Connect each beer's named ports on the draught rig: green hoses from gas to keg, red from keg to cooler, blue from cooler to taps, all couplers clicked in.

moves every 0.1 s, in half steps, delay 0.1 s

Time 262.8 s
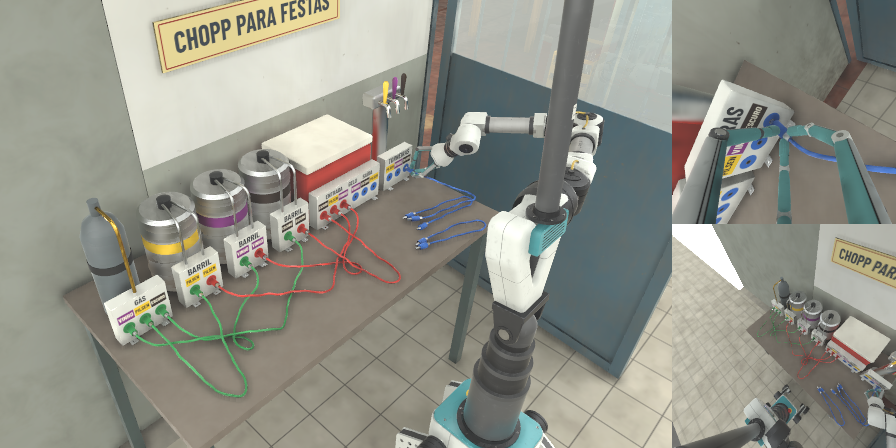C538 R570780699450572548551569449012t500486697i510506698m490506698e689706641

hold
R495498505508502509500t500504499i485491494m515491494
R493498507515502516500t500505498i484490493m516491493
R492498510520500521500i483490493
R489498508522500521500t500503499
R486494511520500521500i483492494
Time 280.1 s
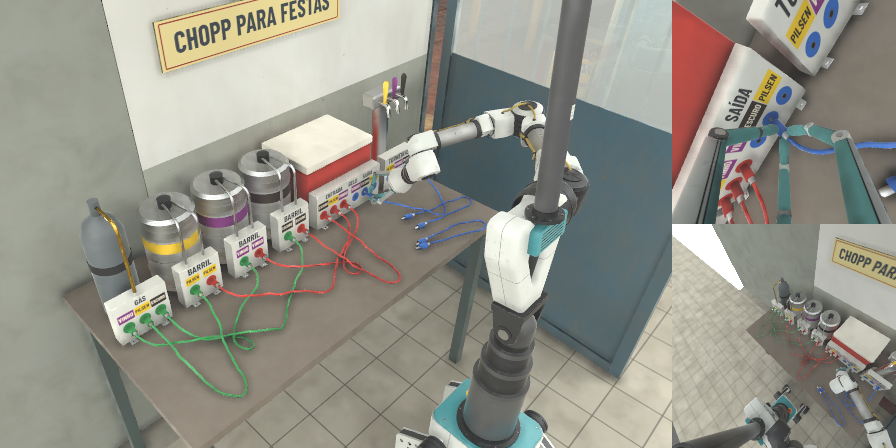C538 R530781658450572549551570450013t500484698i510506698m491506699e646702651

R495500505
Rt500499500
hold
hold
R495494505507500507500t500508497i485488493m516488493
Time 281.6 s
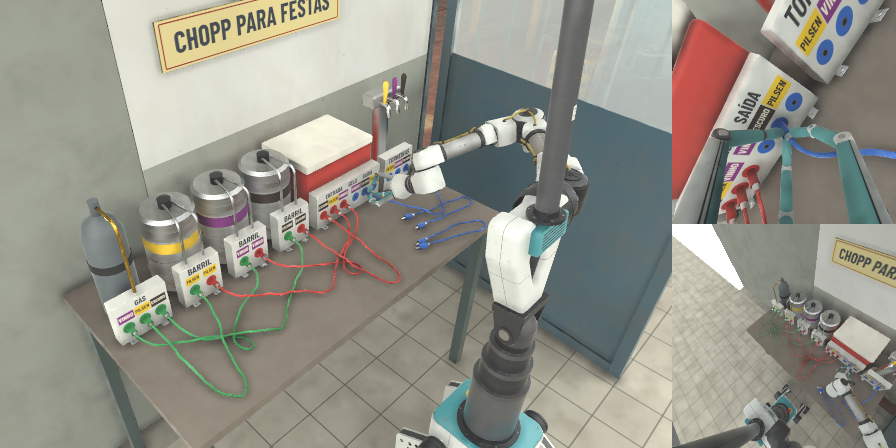C538 R528780660441556558542583462010t500493695i509511698m492510698e648708651

R493496507t500501500
R504502497m517485493e504502499
R508506490500500500500t500497501i489489495m510489495
R510504488497500496500t500490503i501498499m498498499
R508500488490500488500t500487504i509505501m489506501
R505494491483500483500t500488503i510507501m488508501
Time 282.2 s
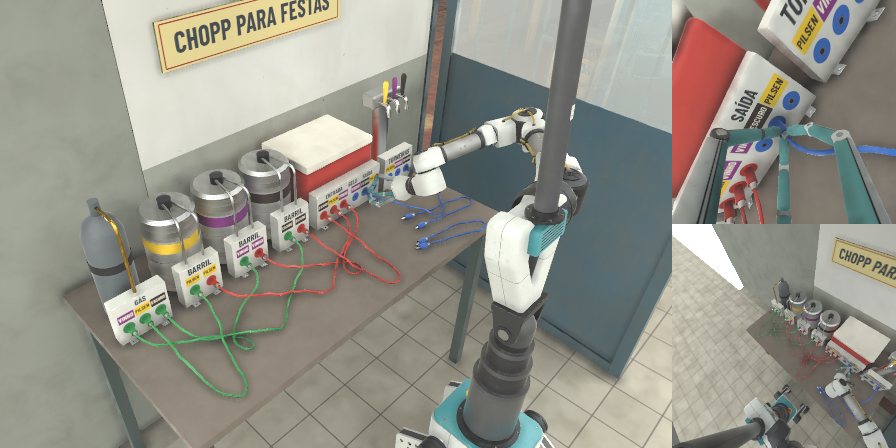C538 R528781659441556558542583462010t500487696i511505698m491504698e648707651

R503478493482500481500t500494502i509505502m490506502
R505462493483500485500i503502501m497502501
R512440488488496488500
R522426484490492490500t500501500e536456496
R532430486487482484500
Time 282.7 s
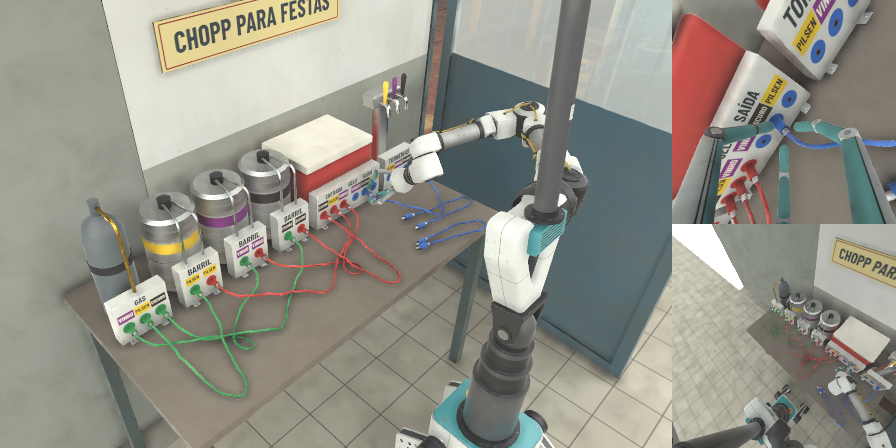C538 R530777658448568551550573454035t500476700i520512700m479512700e648702651

R541442489482472477500
R551458491478456469500
R557466492478442469500
R561476491484428476500
R561488491491420483500
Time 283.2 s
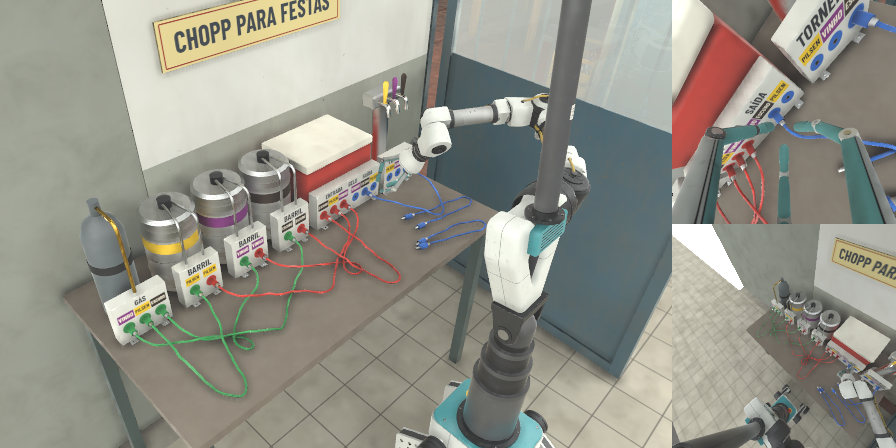C538 R539767654451582531571558459034t500477700i520512700m480512700e661695649

R561496491497416492500
R559504492499414496500
R555504490500418498500
R551508491500424498500
R549518492500432498500
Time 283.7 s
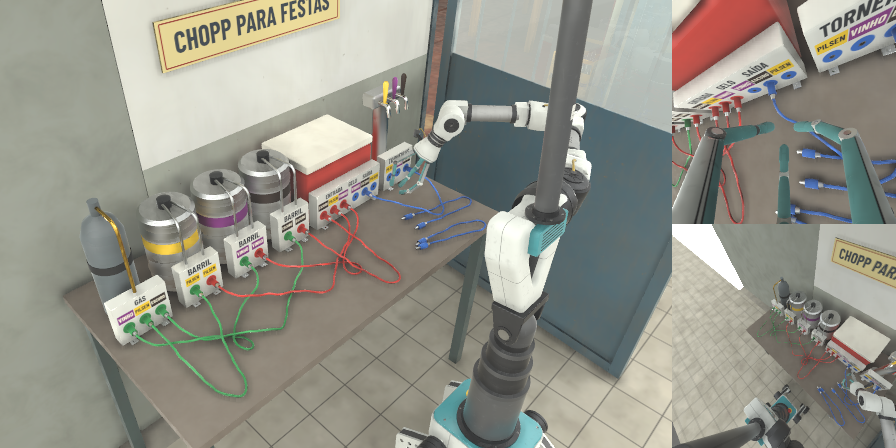C538 R551766651450587499586550503034t500477700i520512700m480512700e676701646

R549532490500440500500
R553552487498452502500
R553566487498462502500e531520489
R549568488498472502500
R539558489500480502500
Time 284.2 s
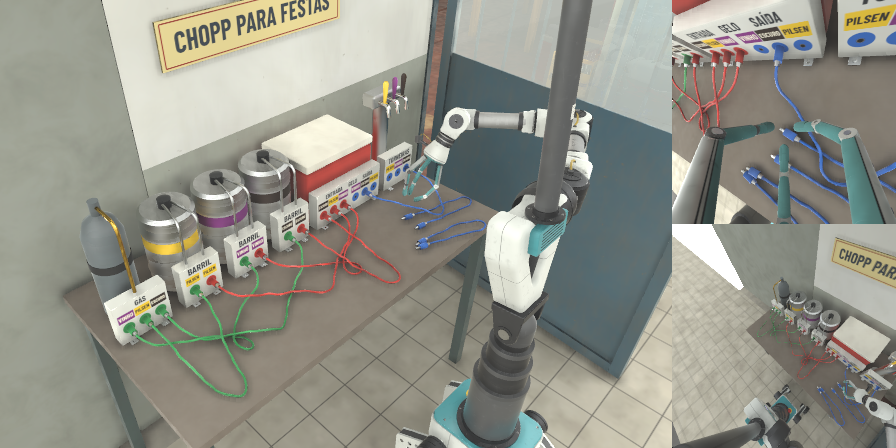C538 R562774648454586479579550536034t500477700i520512700m480512700e682706644

R525536492
R513518494
R503504495500498500500
hold
hold
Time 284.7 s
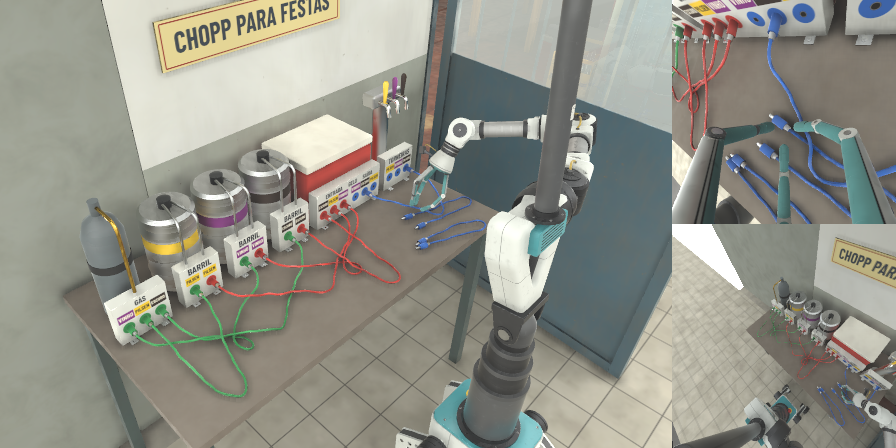C538 R567782647455586475575551543034t500477700i520512700m480512700e685707642

R500498498
R497500494500500502500t500501500i499499500m501499500
R490502490498500502500
R483508485497498505500
R480512481497498505500
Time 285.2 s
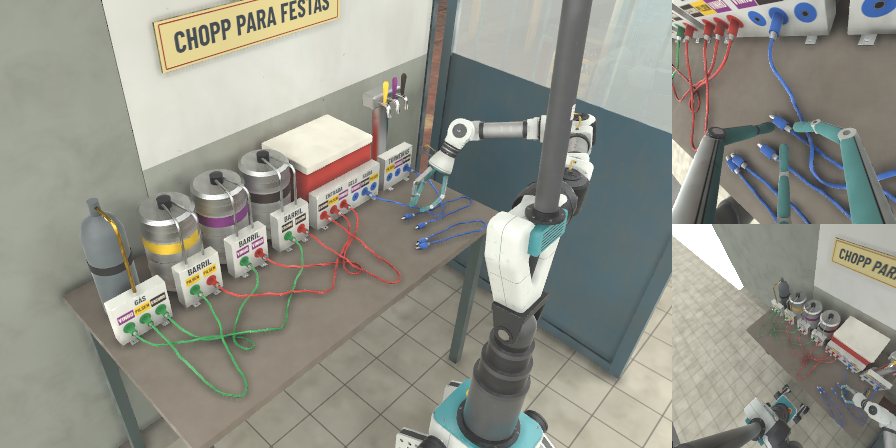C538 R567782646455585474574552542032t500477700i519511700m480511700e685708642

R483524485
R490536488499500504500
R495542493
R499540496
R500528498
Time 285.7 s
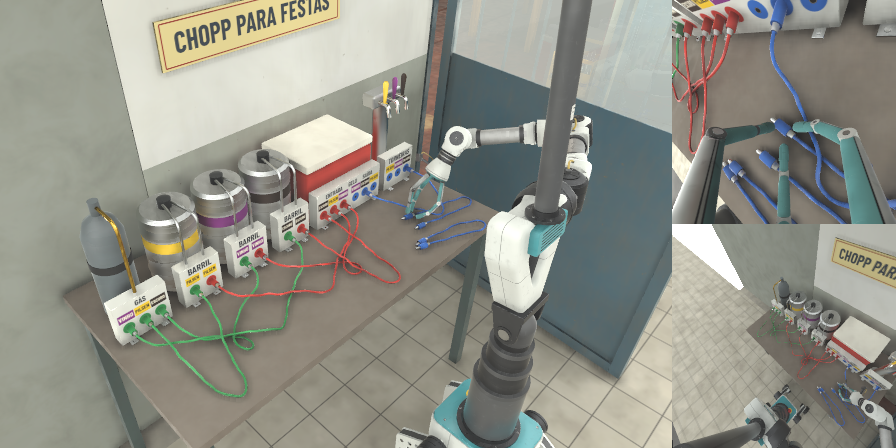C538 R564788644453584472572555542032t500478700i520511700m481511700e683710643

hold
R501510496i500502500
R499508496i500504500m500503500
Rt500506500i495501501m504500501
Rt500502499i496501501m504501501
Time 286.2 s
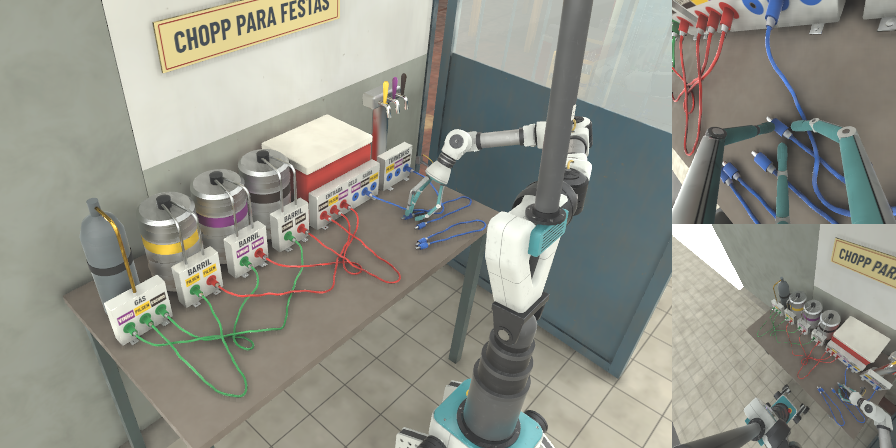C538 R564790644452583473572555542030t500477700i520508699m481508698e683711643

R499508496t500501499i496501501
Ri495500500m505500500
hold
Ri495500501m504500501
Rt500501500i500503501m504500501
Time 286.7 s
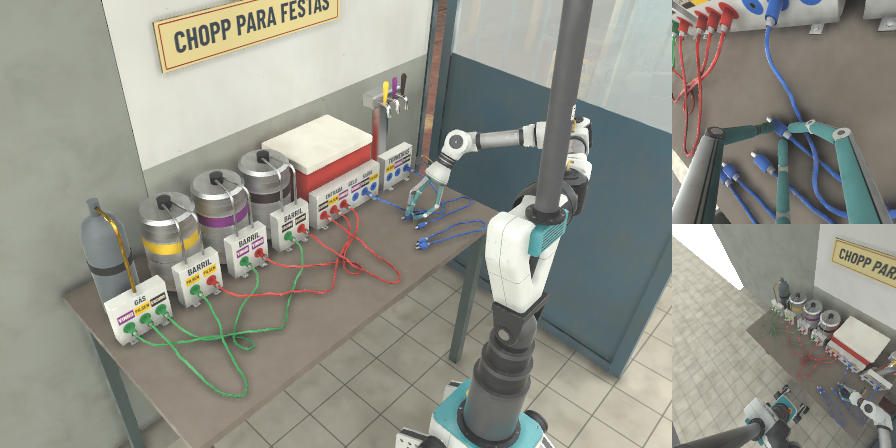C538 R563791644452583473572555542022t500477700i515505699m488505699e683711643

Rm504500501
Rt500501500i500504500m505499500
Rt500504499i494500499m504499499
Rt500508498i488497497m509497497
hold
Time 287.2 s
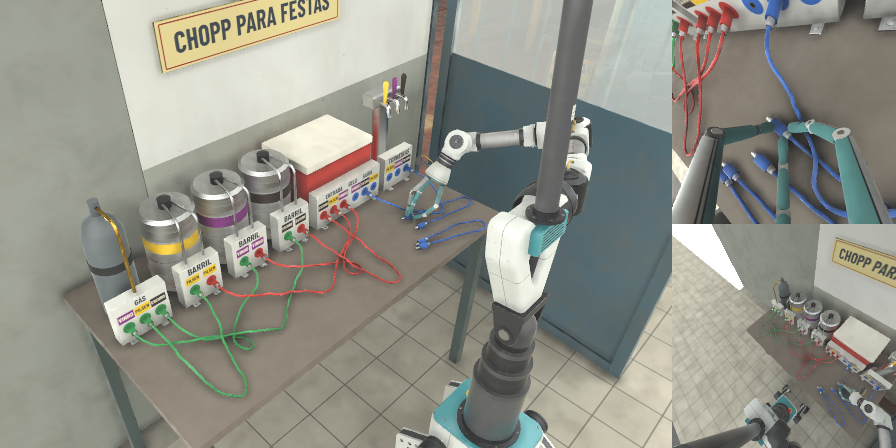C538 R564791644452583472572555542019t500477700i514505699m490504699e683711643

R499504496m508497497
hold
R500504498
R498504498
hold
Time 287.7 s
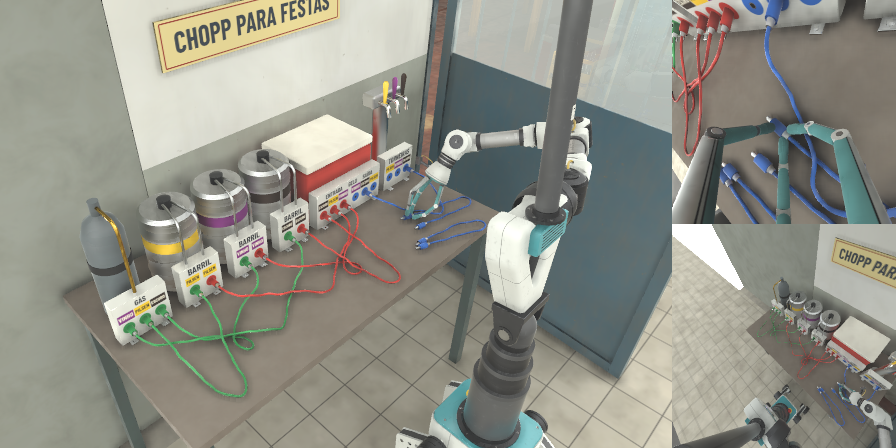C538 R563791644452583472572556542017t500478699i512505699m491504699e683711643

hold
R500504498
hold
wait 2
R505480493
R513456483502504498500
